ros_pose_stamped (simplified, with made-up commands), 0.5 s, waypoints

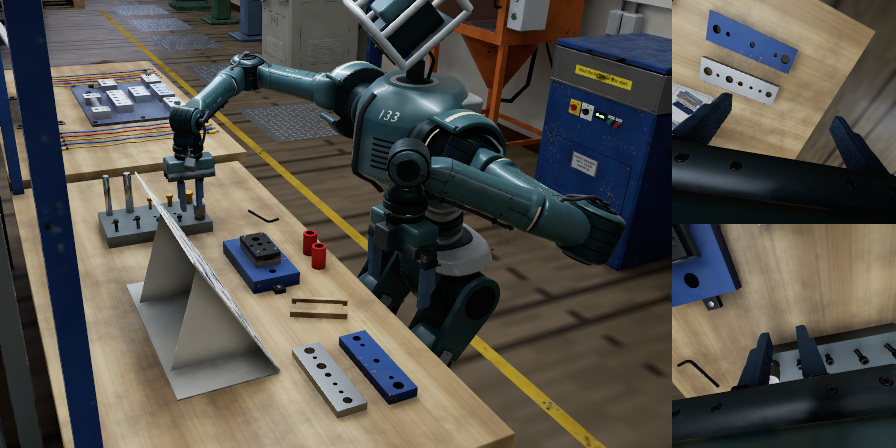R 444 -283 117, 0 0 -100, 100 1 0, 28. L 287 401 239, 0 0 -100, -18 98 0, 110. Base. Camera 821 1221 809, -41 -80 -43, -90 44 4
right_pose: {position: {x: 0.4441, y: -0.2832, z: 0.1170}, orientation: {x: -0.705, y: -0.709, z: -0.001, w: 0.002}}
right_gripper: {position: 0.0276}
left_pose: {position: {x: 0.2866, y: 0.4007, z: 0.2391}, orientation: {x: 0.090, y: -0.996, z: 0.001, w: 0.001}}
left_gripper: {position: 0.1100}
base: {forward: 0.0000, left: 0.0000, turn_left: 0.000}

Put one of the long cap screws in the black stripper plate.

right_pose: {position: {x: 0.6061, y: -0.3790, z: 0.0989}, orientation: {x: -0.708, y: -0.706, z: -0.001, w: 0.001}}
left_pose: {position: {x: 0.2866, y: 0.4009, z: 0.2391}, orientation: {x: 0.090, y: -0.996, z: 0.001, w: 0.001}}
base: {forward: 0.0001, left: 0.0001, turn_left: 0.000}
